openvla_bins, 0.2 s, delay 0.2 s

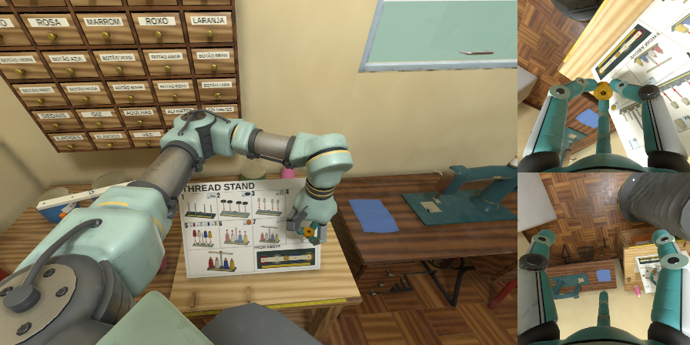R 454 112 68, 0 76 64, -82 -36 43, 142, tips 0 -82 147, 71 41 147, -71 41 147. L 128 152 551, 1 76 65, -98 -13 17, 23, tips 0 19 147, 17 -10 146, -18 -10 146. Base. Camera 1535, 0 -76 -65

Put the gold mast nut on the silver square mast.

128 128 128 128 128 128 255 128 128 128 128 128 128 128 128 128 90 118 130 127 112 115 15 128 128 128 128 128 128 128 128 128 128 128 128
